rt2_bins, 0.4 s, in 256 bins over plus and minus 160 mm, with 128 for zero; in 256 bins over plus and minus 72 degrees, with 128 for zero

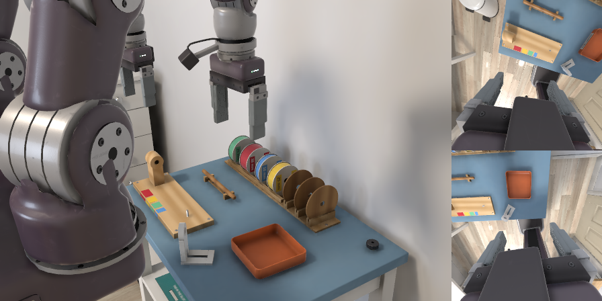R 413 -19 362, 0 1 -100, 0 -100 -1, 94. L 404 358 323, 0 1 -100, 0 -100 -1, 94. Base. Camera -59 -626 681, 53 73 -44, 79 -61 -5

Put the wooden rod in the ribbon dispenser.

0 128 134 128 127 128 128 0 128 133 126 127 128 128 0 137 199 118
